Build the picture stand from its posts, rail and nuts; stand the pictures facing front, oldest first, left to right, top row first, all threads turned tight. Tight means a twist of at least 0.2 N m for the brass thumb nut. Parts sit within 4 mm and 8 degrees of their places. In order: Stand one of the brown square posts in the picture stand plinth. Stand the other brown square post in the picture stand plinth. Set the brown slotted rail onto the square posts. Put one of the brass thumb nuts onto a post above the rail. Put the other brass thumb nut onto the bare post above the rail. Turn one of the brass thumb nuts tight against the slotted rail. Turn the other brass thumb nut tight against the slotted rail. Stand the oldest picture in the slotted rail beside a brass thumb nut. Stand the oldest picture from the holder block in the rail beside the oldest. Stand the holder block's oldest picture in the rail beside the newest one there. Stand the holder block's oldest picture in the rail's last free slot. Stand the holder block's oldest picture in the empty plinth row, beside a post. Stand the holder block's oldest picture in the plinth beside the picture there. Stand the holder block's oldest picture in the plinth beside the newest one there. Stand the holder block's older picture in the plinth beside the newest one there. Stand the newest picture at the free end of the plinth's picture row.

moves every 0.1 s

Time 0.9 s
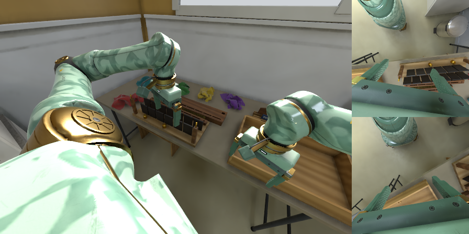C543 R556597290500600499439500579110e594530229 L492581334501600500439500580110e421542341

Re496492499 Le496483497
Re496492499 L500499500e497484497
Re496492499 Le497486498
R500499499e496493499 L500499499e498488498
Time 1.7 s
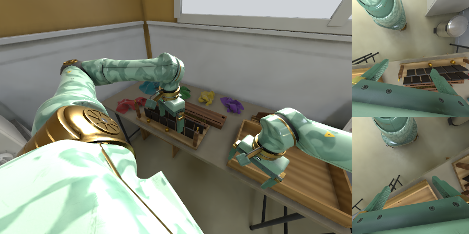C543 R559608292500600499439500579110e594536231 L495592336501600500440500580110e423544342

hold
hold
hold
hold
B501502501
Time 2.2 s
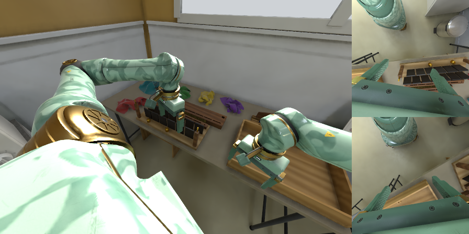C543 R559608292500600500439500579110e594536231 L495592336501600501440500580110e423544342

B504506504
L500500500 B508511507
B511517510
B514522512
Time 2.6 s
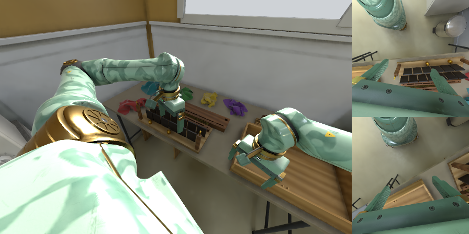C543 R559608292500600500439500579110e594536229 L495592336501600501439500580110e423544341

B517526515
B520530518
B523534520
B525538522
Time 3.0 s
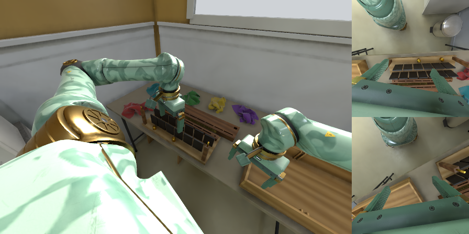C543 R559608292500600500439500579110e594536228 L495592336501600501439500580110e424544340

B527541524
B528543525
B529544526
B529545526
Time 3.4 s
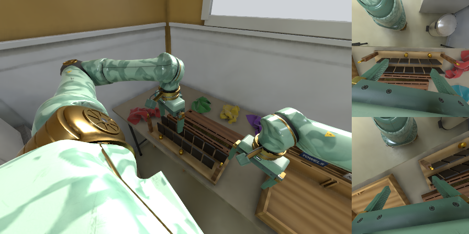C543 R559608292500600500439500579110e594536227 L495592336501600501439500580110e424544340

B529545526
B529545526
B529545526
B528543525
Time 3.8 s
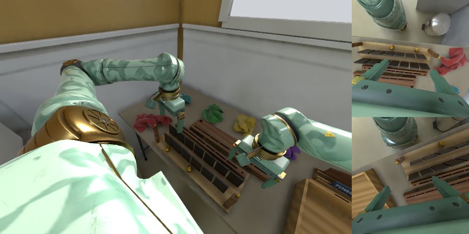C543 R559608292500600499439500579110e594536227 L495592336501600501439500580110e424544339

B526540524
B524537522
B523534520
B520531518
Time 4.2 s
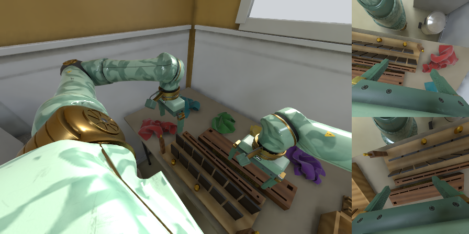C543 R559608292500600499439500579110e594536228 L495592336501600500439500580110e424544340

B517526515
B514522512
B512517510
B508511507
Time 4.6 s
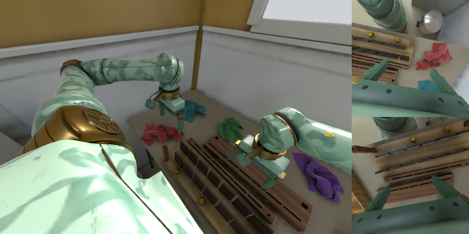C543 R559608292500600499439500579110e594536229 L495592336501600500439500580110e423544341

B504506504
hold
hold
hold
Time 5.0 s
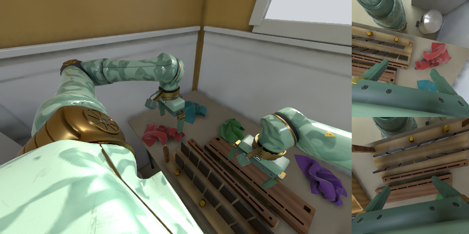C543 R559608292500600500439500579110e594536231 L495592336501600501439500580110e423544342

hold
hold
hold
R500500493500500500460 L498506497500500500460
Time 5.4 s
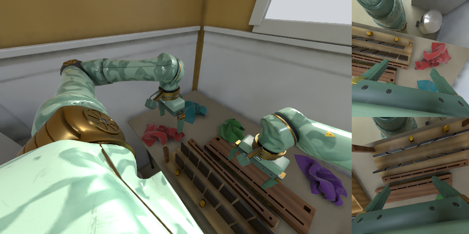C543 R559608292500600500439500579110e594536231 L495592336501600501439500580110e423544342

R500502486500500500460 L495514495500500500460
R500504473500500500460 L491527491500499500460
R499505462500500500475 L488537487500499500476
R500506455 L486543485500499500500
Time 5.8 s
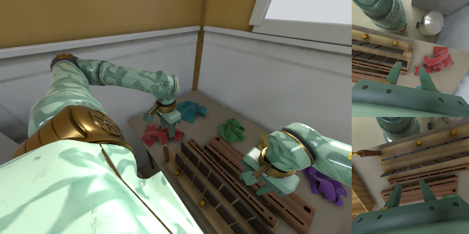C543 R559610282500600500439500579046e599536224 L492603333500600500439500579046e420540340

R500508451500499500500 L487541486500499500500
R500508450 L490530490
R499508449 L493518493
R499508449 L497508496500500500500
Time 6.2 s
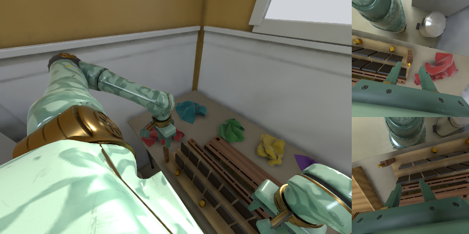C543 R559613259500600500438499579046e607536211 L487617328500600500438500579046e419539339

R499508450
R500507454
R500506459
R500504471
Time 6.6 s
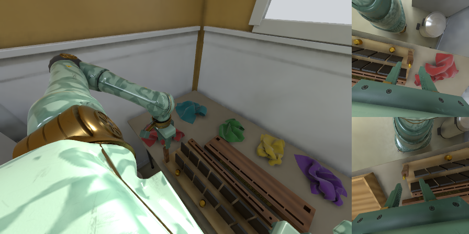C543 R559616242499600500438499579046e612537198 L488617328500600500438500579046e419539340

R500503483
R500501493
hold
R500500499500499499500
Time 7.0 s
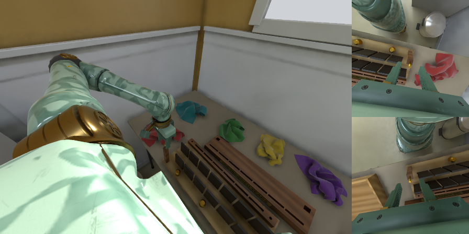C543 R559616238499600500438500579046e612538195 L488617328500600500438500579046e419539339

hold
R499500500500500500500 L499500500
R499499500
hold
hold
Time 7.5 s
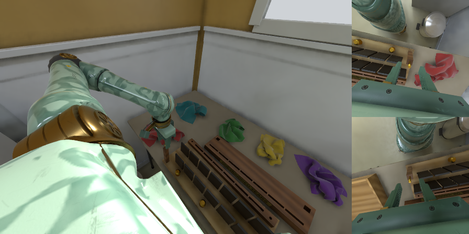C543 R558616238500600500438500578046e612538195 L487617328500600500438500579046e419539339

hold
R500506499 L501505500
R500512498 L502511501
R499521499 L502520501
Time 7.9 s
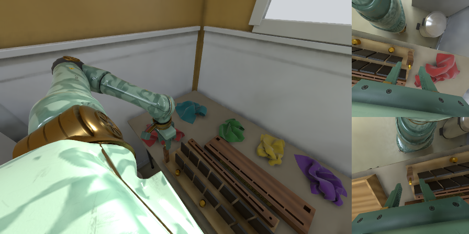C543 R558620238500600500438500578046e612539196 L488620328500600500438500579046e420541340

R499529499 L502528501
R499534499e498526504 L501533500
R500533499e497526503 L500532500
R500527499 L499526500
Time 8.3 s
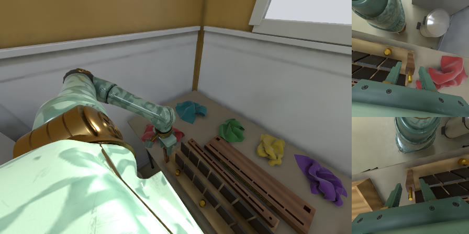C543 R558632237500600500438500578046e612549197 L488632329500600500438500579046e422551340

R500519500500500500467 L500518500500500500467
R500510500 L500509500
R500503500
hold
hold
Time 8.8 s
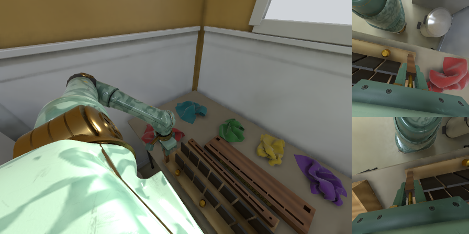C543 R558637237500600500438500578020e611552198 L488637329500600500438500579019e422554341

R500498500500500500493 L500496500500500500493
R500492500500500499504 L500489500500500500504
R502479501500501500500 L500475500
R505467502500503500500 L501463500
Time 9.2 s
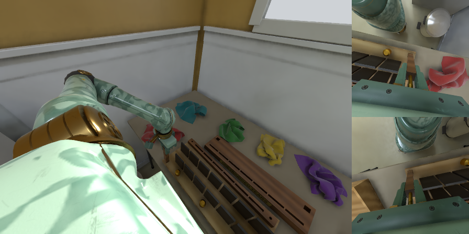C543 R558633237500600500438500579020e612549197 L488632329500600500438500579019e421550340

R514462506500509500500 L506456502
R523462511500515500500 L513456505
R532464515500519500500 L525464511
R536467517500522500500 L537473516
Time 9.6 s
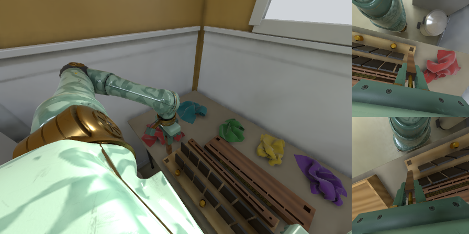C543 R567618242500600500454500589020e613539191 L494615331500600500438500579019e423548342

R539473519500524500500 L545480520
R540480520500525500500 L548486521
R542493520500526500500 L549495521
R543504520501526499500 L549505520
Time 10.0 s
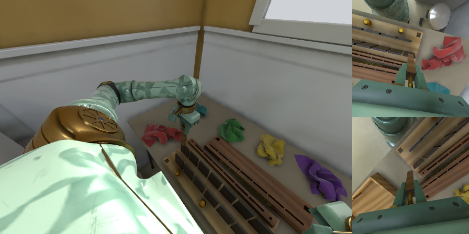C543 R584610250499600499489501599020e614535187 L513609340500600499438500578019e441565346

R544513521501527499500 L549513521
R544517521500527500500 L549517521
R545518522500527500500 L548519521
R545518522501527499500 L548519521
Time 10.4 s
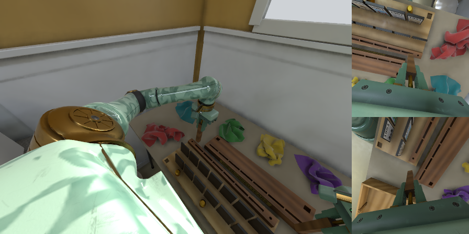C543 R600615258499600499523501597020e613541190 L531614347499600499438500579019e462574346

R544519521501528499500 L548519521e550519487
R544519521500528499500 L548520521
R543518521500526499500 L547520520
R540516520500524499500 L544518519
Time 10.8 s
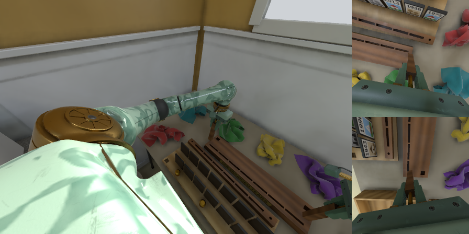C543 R619622267499600499559501580020e611547200 L551622356499600499438500579019e484580340

R531514515501520499500 L535514516
R522510510501514498500 L525510512
R512505506500507498500 L514506507
R504502503500503499500 L506503503
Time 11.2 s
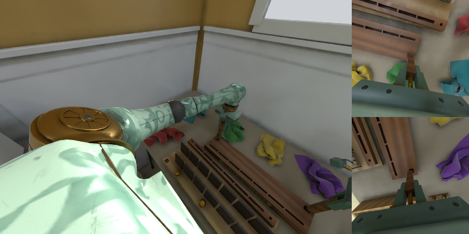C543 R631628273500600500578500562020e608552208 L565627362499600499438500579019e497578335

hold
L500501500
hold
hold
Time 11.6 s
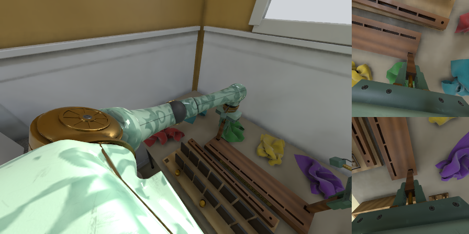C543 R632628273500600500579500562020e608552208 L565628362500600500438500579019e498577335

hold
R500502501 L499499499500501500500
R500505502500499500500 L500500498
R499510501 L500502498501501500500
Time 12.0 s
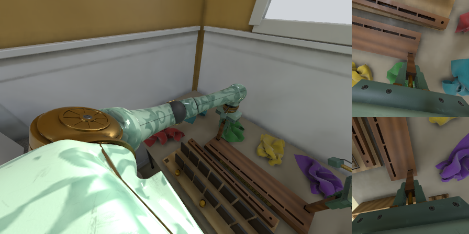C543 R632629274500600500578500562020e607553209 L565628362500600500439500579019e498578335

R499513500 L500505498
R499516500 L499508499
R500515500 L500512500
R500512500 L500515500
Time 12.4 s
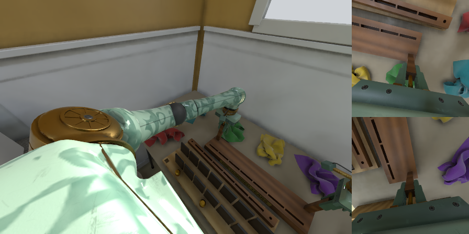C543 R632635274500600500578500562020e606557210 L565631362499600501439499579019e498579334

R500509499 L500515500
L499512500
R499502499 L499508500
hold
